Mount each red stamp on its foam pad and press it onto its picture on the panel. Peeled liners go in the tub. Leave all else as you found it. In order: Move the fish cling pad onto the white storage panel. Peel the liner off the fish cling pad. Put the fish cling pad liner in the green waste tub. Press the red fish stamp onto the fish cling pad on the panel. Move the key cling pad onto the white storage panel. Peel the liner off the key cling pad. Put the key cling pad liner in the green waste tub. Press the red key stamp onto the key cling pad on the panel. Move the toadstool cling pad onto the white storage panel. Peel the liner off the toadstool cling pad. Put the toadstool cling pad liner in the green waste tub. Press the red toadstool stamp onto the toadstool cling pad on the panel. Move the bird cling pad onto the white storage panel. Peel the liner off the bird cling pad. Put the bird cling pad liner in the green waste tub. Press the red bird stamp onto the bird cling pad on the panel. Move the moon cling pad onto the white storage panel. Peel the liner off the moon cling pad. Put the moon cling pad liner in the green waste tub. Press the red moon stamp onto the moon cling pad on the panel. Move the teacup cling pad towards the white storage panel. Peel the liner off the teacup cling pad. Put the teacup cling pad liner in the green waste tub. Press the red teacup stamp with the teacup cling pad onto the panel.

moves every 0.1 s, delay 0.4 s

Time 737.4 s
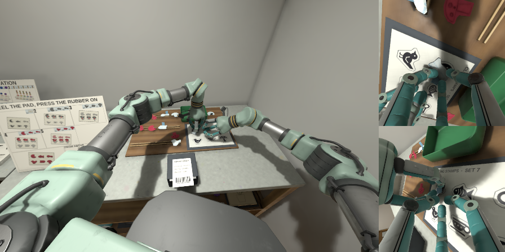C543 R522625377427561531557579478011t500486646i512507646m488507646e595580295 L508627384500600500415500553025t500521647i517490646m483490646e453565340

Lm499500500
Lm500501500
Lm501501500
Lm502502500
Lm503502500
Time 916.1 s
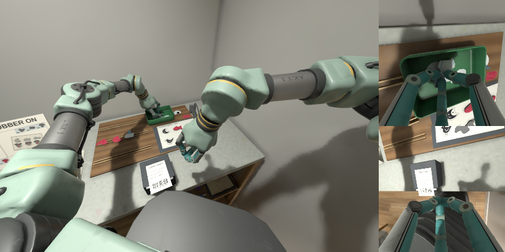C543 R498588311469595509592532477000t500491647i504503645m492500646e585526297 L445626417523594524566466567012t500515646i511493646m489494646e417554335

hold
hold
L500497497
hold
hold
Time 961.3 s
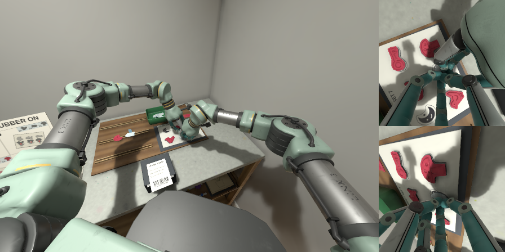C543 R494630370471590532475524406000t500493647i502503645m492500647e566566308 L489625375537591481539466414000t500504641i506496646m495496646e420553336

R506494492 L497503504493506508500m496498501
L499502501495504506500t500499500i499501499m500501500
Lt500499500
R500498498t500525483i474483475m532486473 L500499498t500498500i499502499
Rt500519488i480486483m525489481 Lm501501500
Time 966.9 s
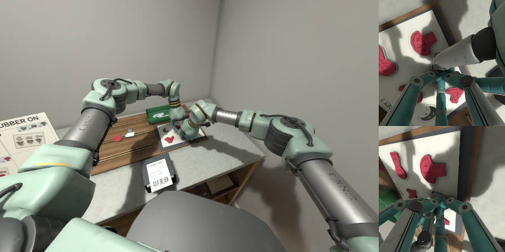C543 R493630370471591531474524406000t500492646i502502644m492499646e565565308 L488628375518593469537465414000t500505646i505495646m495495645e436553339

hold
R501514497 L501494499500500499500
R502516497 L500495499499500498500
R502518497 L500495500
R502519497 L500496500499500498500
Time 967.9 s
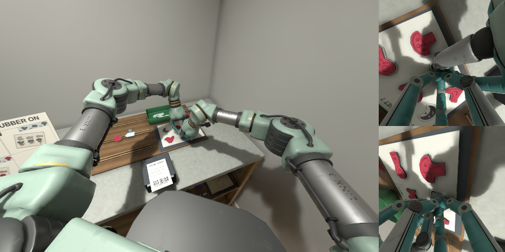C542 R493630371471590531474524406000t500493646i501503645m492498646e565566309 L488628376518593469537464414000t500505646i505494646m495495646e437553340

R501508497 L501494499500500500500
R500504498
R500500498 L502495498501500501500
R500497498
R500495497 L501496497501500501500
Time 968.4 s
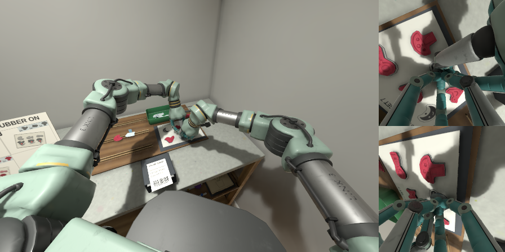C542 R494630371471590531474524406000t500493646i501503644m492498646e565566309 L488628376518593469537464414000t500505646i505494646m495495646e437553340

R501492496 L501497497500500501500
R503489493 L500496497
R506486491 L500495498
R510483489 L499493498
R512481488 L500491498
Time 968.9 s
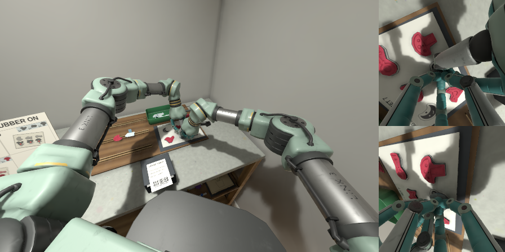C543 R494629370472591529474522406000t500493646i501503645m492498646e564564308 L489627375517594470537465414000t500505646i504495645m495495645e436552339

R512482489 L500490498
R509486489 L500491498
R507491493
R503495495
Rt500520487i480485482m528490480
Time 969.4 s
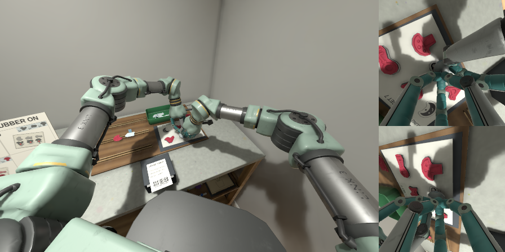C543 R496624367472591529474522406000t500493646i501503645m492499646e569561308 L489625375517594469538465414000t500505646i505495645m495495645e436551339

Rt500514492i487489490m520495488
Rt500507496i495494496m512499494
Rt500503498i501497499m507502498
L500502499500500499500
Rm507501498 L499508500499500497500
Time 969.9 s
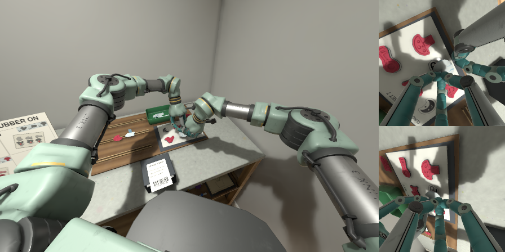C543 R498621365472591529474522406000t500493646i501503645m492499646e572558307 L488623375517594469538465414000t500505646i505495645m495495645e436550339

R500501500502497500500t500504498m506501497 L498514500498500496500
R497506502507493498500 L499516500498500496500
R496511504511489497500 L500512499499500497500
R495513505513487496500
R496511504511489497500 L500501498
R498506502507493498500
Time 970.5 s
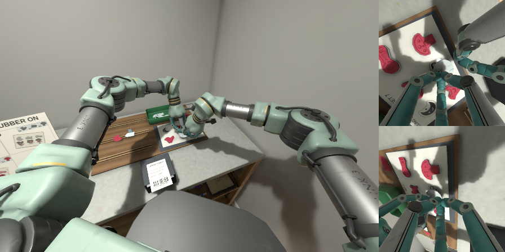C543 R498621365472591529475522406000t500492647i504504646m492501647e572558307 L488626376519593468537463414000t500505646i505495645m495495645e436552339

L500499498
hold
hold
hold
R497501502
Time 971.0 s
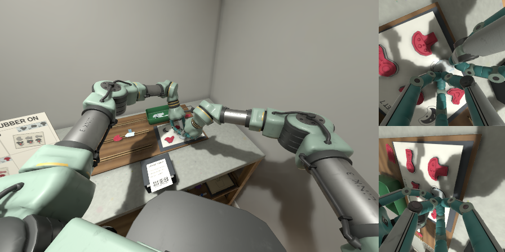C543 R497625367471588538490536407000t500492647i504504645m491502647e572561307 L488629376521592467536461415000t500505646i505495645m495495645e436555339

R494504506
R492507507
R494509506
R497509502
R500510500
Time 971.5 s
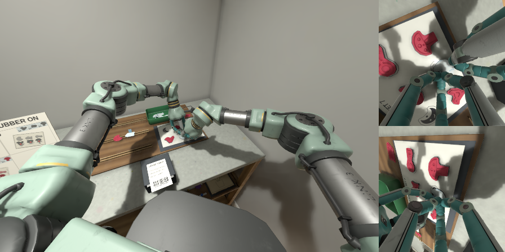C543 R496626367471588538491537408000t500492647i504504645m491502647e572562307 L488629376521592467536461415000t500505646i505495645m495495645e436555339

R501510498
R501511497i499496499
R501513497
R502516497i500498500m506501498
R502518498 L501498498
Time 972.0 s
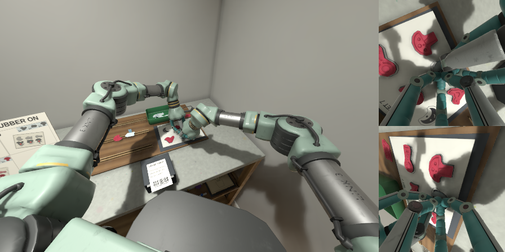C543 R494630370471588538491537408000t500492647i504504645m491501647e568565307 L488629376521592467536461415000t500505646i505495645m495495645e436555339

R502519498 L501497498
R502520499t500505497i501501501 L501495498500500501500
R502521499t500514492i491495494m518497492 L501493498500500502500
R502521499t500524485i480489484m529492481 L502492498500500503500
R502521498t500528482i476487479m534489475 L502491498
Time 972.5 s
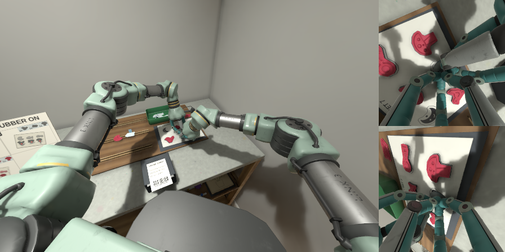C542 R494631370470587539491538408000t500490647i502500643m490498645e569566308 L488629377521592468536462415000t500505646i505495645m495495645e436555340

Ri476486479 L502491498500500502500
Rm532490476 L502490498
R502521497t500527483
Ri476486479m533490476
hold
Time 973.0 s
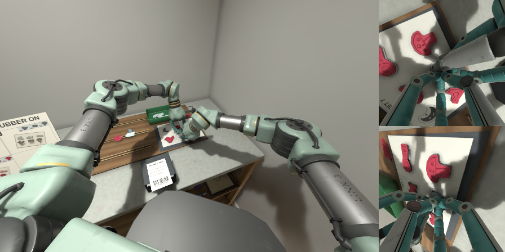C542 R494631371469586540491539408000t500490646i501500642m491497644e569567308 L488629377518593469537464414000t500505646i505494646m495494646e437554340

hold
R502522497t500528483i475485480
R502523497
R502524497
Ri476485479m534490475
R501523497 L502490498500499500500
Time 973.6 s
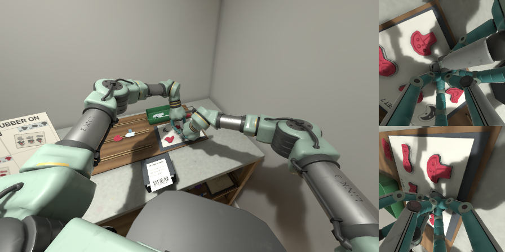C542 R494631370469586540491540409000t500491646i500500642m492496644e569567308 L488629376517594469537465414000t500505646i505494646m495494646e437553340

R501521497 L502489498500499501500
R501520497 L503488498500500502500
R501518498 L503488498500500502500
R501517498 L503487497500500502500
R501516498 L503486497500500502500
L504486497500500502500
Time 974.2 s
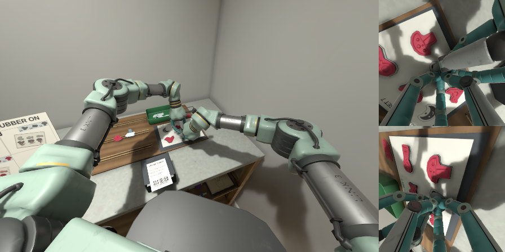C542 R494631371469586541491540409000t500491647i499500643m491495645e569567308 L488628376516594470538466414000t500504645i505493646m495493646e437553340

R501516497
L503490498
Li472521473
L503490498500500499500
hold
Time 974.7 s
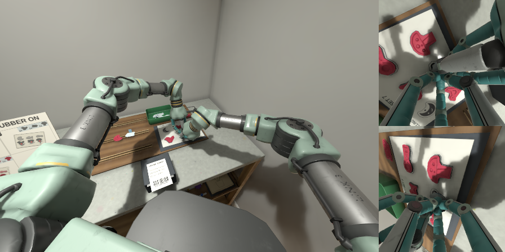C542 R494631370469586540491540409000t500492646i498502643m491495645e569566308 L488627376512595471539469414000t500504645i504493646m495494646e438551340

hold
R501517498
R501515498
R500512498 L502492499
R500508499
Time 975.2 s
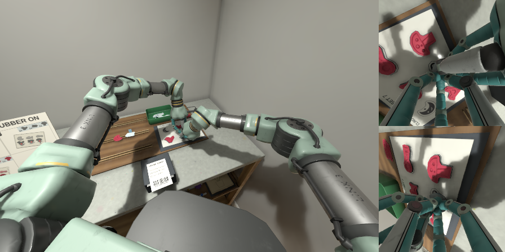C542 R494630370469586540491540409000t500492646i497502643m491494645e569566308 L488627375511595472540470413000t500504645i504493646m495494646e438551340

R499504499 L502493498
R499501499
R499498499 L502494498
R499495499
R500493497
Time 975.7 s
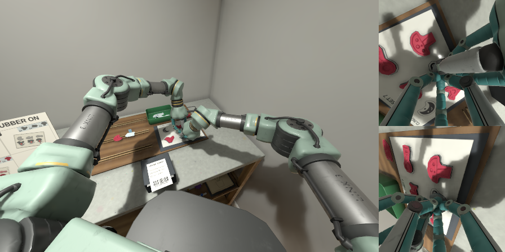C542 R494630370470587540491539408000t500492646i496502642m491494645e569566308 L489627375511595472540470413000t500504646i504493646m495494646e438550340

R502489495 L503494497
R505486492 L502493497
R507484490t500523485i482484482m532492478 L502491498
R510482488t500520488i485486486m529494482 L500490498t500476483
R510482487t500522486i483484483m531492479 L500489498
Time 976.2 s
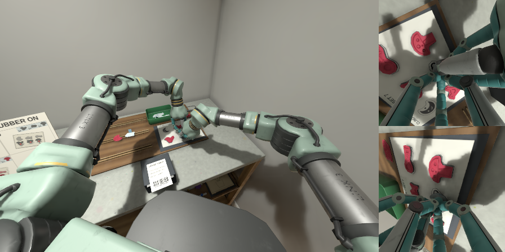C543 R494629370471588538491537408000t500493646i496503643m491495645e568564307 L489626375511595471540469413000t500505646i504494646m494495646e438550339

R508486489t500525483i480482479m535490474 L500491498
R505491492t500526483i479482478
hold
R501498498t500525483
Rt500521486i484484483m531493479
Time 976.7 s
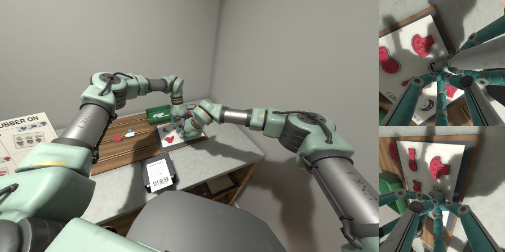C543 R497623366471588538491537408000t500493647i496504643m490495646e573560307 L489623375512595471539469414000t500505646i504494645m494495646e438548339

Rt500518488i487486486m527493482 L500501499500500499500
Rt500511492i496491493m519497489 L498508500499500496500
Rt500499497i509498500m505505497 L496515502498500493500
R499501500t500493500i516505504m496510501 L496519502497500492500
R498503502t500501500i511500504m502509501 L497517501497500493500
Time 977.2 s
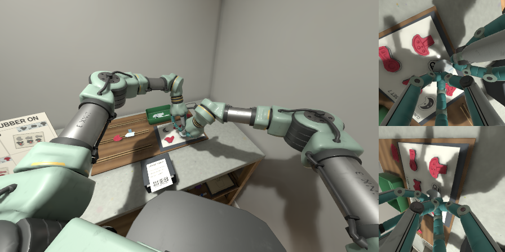C543 R498621365471588538491537408000t500494646i495504642m490495646e575559306 L489622375512595471539469414000t500505646i504494645m494495646e438548339

R497506503t500502499i503498501m505505499 L499511500498500495500
R497506504t500499500i504500501m499504501
R497506503t500503500i499499501m502500501 L500500498
R497505503t500502501
hold
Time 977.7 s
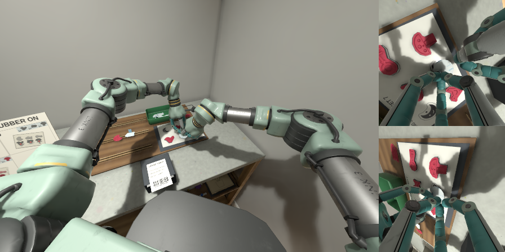C543 R498622365471588538491537408005t500489646i507506645m489503646e574559306 L488628376519593468536463414000t500505646i504494645m494495646e436553339

Rt500503500i497498500m504498500
R500499499t500505497i494496496m506496496
Rt500513493i484490489m516490489
Rt500506497i492495495m508495495
Rt500503499i497497498m504497498
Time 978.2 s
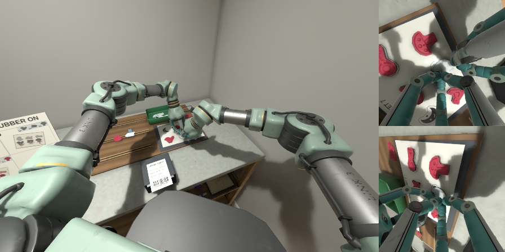C543 R496625367471588538491537408001t500492647i508505647m492505647e572561307 L488629376522592467536461415000t500505646i504494645m494495645e436555339

R499500500i497498498m504498498
R497502503500499501500t500503498
R494504505
R493505507
R493506506501499500500
R496507504
R499508501
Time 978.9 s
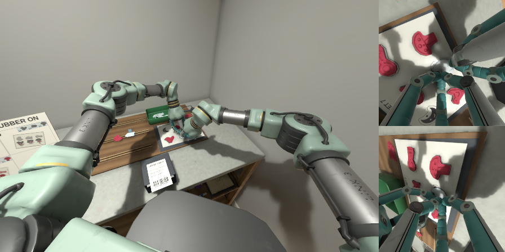C543 R495626368470588538491537407000t500493647i507504646m493504647e571562307 L488629376522592467536461415000t500505646i504494645m494495645e435555339

R500508499
R501509497
R501511497
R502514497
R502516497t500504498m504499498
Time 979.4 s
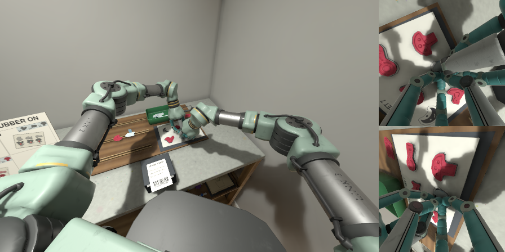C543 R493629370469587538492537408000t500493646i507504646m493504647e568565308 L488629376522592467536461415000t500505646i504494645m494495645e436555339

R502518498t500504498 L501499498
R502520498i498501500 L501498498500500501500
R502520498 L501496498500500502500
R502520499t500505498i499503501 L502495498500500502500
L502493498500500502500
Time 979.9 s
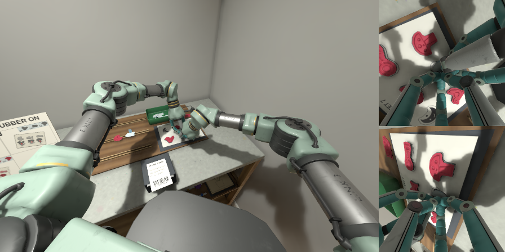C542 R493630371469587539492539408000t500491647i505501644m492501646e568566308 L488629377522592468536462415000t500505646i504494645m494495646e436555340

Rt500505497i500504501 L502492498500500502500
R501517499t500505497 L502491497501500503500
Rt500512494i493500497m513500495 L503489497501500504500
R501515499t500521488i483494489m524494486 L504487496501500505500
Rt500528482i475489480m531489477 L505486496501500505500
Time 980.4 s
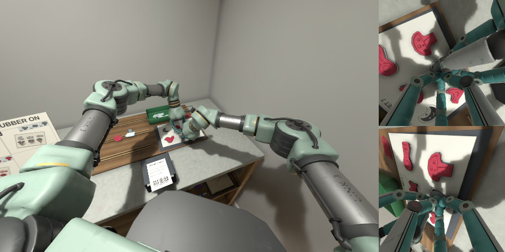C542 R493631371468586539492539408000t500489648i504499643m491498644e569567308 L488628377519593469537464414000t500504646i504494646m495494646e436554341

R501515499
hold
R500516498i475487480 L503490498500500500500
R500516499 L502490499
R499516500t500526483
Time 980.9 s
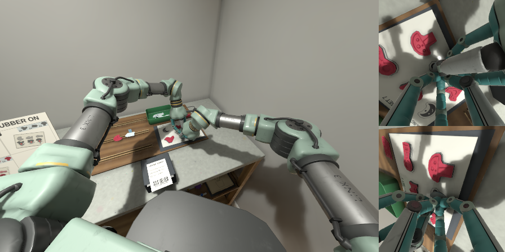C542 R493631371468586540492539408000t500491646i503501642m493499643e569567308 L488627376513595471539468414000t500504646i504493646m494494646e438552340

R498516500t500527484 L501491500
hold
R499516500
R499516499497500499500i475486480m530488478
Rt500526483
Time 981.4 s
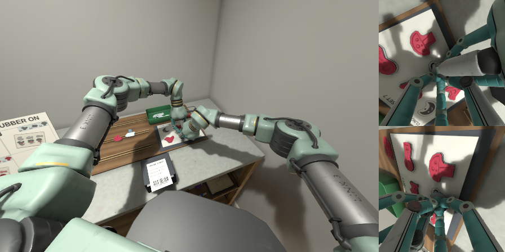C542 R493630371469586540492540408000t500492646i503501642m493498643e568567308 L488627376511595472539469413000t500504646i504493646m494494646e438551340

hold
Ri475486479
R500517498
R500518498
R500520497
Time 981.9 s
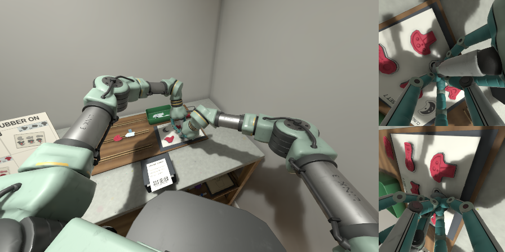C542 R493630372469586540492539408000t500492646i503501643m493499644e568567308 L488627376511595472539469413000t500504646i504493646m494494646e438551340

R500521497
hold
hold
R500515497
R501495497
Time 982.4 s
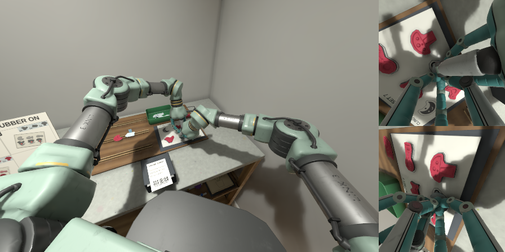C542 R493630372469586540492540409000t500492646i503501643m493499644e568567308 L488627376511595472539470413000t500504646i504492646m494494646e438551340

R503478494 L504490498
R507471489 L503490498
R510470484 L502490497i473520474
R512478483m531487476 L500490497
R510486487 L501490497
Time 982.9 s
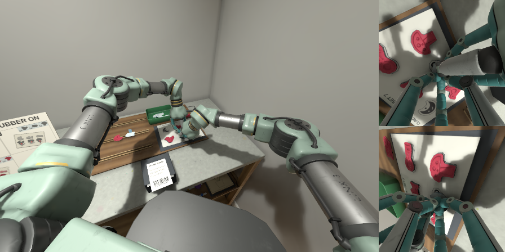C543 R493630371469587539492539408000t500492647i503501643m493498644e568566308 L488626376512595471539469413000t500504646i503493645m494495646e438551340

R506492493
hold
hold
Rt500524484i477486481m528489478
R499497496t500521486i480488484m525490481 L498497499500499500500
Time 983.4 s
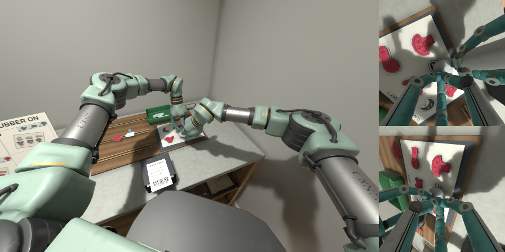C543 R497621366469587538492537408000t500492647i503502643m493499645e573559307 L489623375512595471539469413000t500505646i504494645m494495646e438549339

R496495492501499500500t500511492i491494492m514496490 L493493501500497500500i473519475m528518475
R492494489505496499500t500498498i505502501m500505499 L488491503500491500500t500477484
R490495489511491498500t500492500i512505503m493509502 L486491503500481501500i474519475
R490498491518485496500 L487493502501469501500
R490501494525479495500m495506502 L488494502501459501500
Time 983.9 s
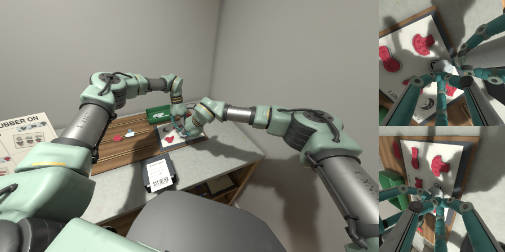C543 R497620365469587538492537408000t500492647i503502644m493499645e574559306 L488622375512595471539468414000t500505646i504494645m494495646e438548339

R490503496529475494500i503502501m498502501 L488495502501452501500
R490505497530473494500t500501500i500501500 L489495502501449501500
R491505498529475495500t500501500 L489496501501448502500
R492505499525478496500i499500500 L490496501502448501500
R493505499518484497500m501499500 L491497501502448501500
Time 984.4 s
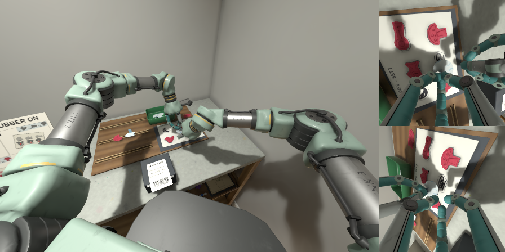C543 R493619363466580550510556418015t500484647i514506646m487508647e576558306 L483620377521595478568469433000t500505646i504494645m494495646e429547337

R496502499511491498500 L491498501502448501500
Rt500501500i499500501 L492498500502448501500
L492498500502448501500e490491494
Ri499500500 L493499500503448501500
L493499501503448501500
